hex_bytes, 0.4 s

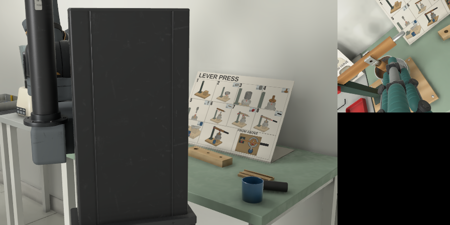R -207 173 1473, 59 48 65, 76 -8 -64, 20. Base. Camera 484, 0 22 98, 100 0 0

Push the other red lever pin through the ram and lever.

6BA5FA815784B5B6CBE92800800800
